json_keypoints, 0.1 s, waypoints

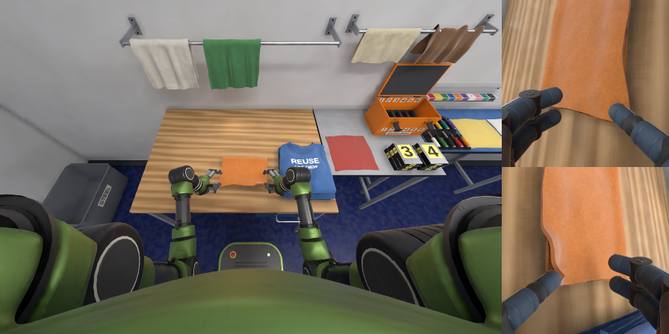R 478 -83 895, 59 47 -66, 74 0 67, 44, tips 0 -32 146, 12 30 146, -12 30 147. L 478 168 895, 59 -47 -65, -74 0 -67, 44, tips 0 31 146, 12 -30 147, -12 -30 147. Base. Head 0 60. Camera 99 0 1682, 50 0 -87, 0 -100 0
{"right": {"points": [406.5, -139.0, 973.8, 453.9, -83.0, 873.5, 501.7, -83.3, 916.6], "thumb": [0.0, -31.6, 145.5], "index": [11.5, 29.7, 146.4], "middle": [-11.5, 29.9, 146.7]}, "left": {"points": [407.2, 224.1, 973.7, 454.8, 167.7, 873.8, 502.0, 167.7, 916.6], "thumb": [0.0, 31.0, 145.7], "index": [11.5, -29.6, 146.6], "middle": [-11.5, -30.0, 147.0]}, "base": [0.0, 0.0, 0.000], "head": [-0.002, 1.049]}

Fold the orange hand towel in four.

{"right": {"points": [405.4, -139.6, 977.9, 453.0, -83.5, 877.8, 500.6, -83.8, 920.9], "thumb": [0.0, -31.8, 145.5], "index": [11.5, 29.1, 146.3], "middle": [-11.5, 29.4, 146.6]}, "left": {"points": [406.1, 224.7, 977.9, 453.4, 168.2, 877.9, 501.0, 168.2, 921.0], "thumb": [0.0, 30.9, 145.6], "index": [11.5, -29.9, 146.6], "middle": [-11.5, -29.7, 147.0]}, "base": [0.1, -0.5, 0.000], "head": [0.012, 1.043]}
